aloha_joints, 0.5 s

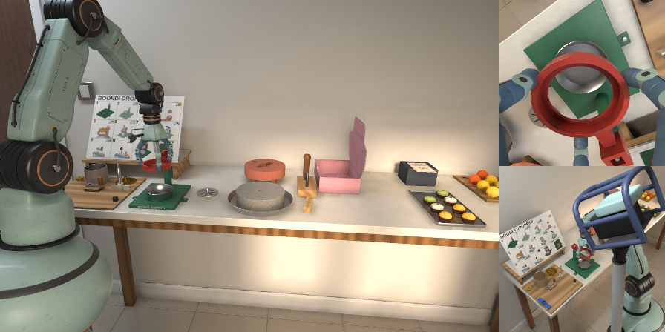R joints 2 17 110 0 46 -41, 439 -16 146, 0 -1 -100, 77 64 0, 96, tips 0 -58 147, 49 26 147, -48 26 147. Torso joints 281. Base. Camera -555 -659 525, 91 26 -33, 28 -96 0
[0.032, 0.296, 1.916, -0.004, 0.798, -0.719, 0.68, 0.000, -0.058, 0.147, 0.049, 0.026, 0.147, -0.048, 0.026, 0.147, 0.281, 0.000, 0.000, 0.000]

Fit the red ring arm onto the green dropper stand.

[0.032, 0.316, 1.927, -0.004, 0.764, -0.718, 0.57, 0.000, -0.028, 0.143, 0.012, 0.002, 0.137, -0.012, 0.001, 0.137, 0.281, 0.000, 0.000, 0.000]
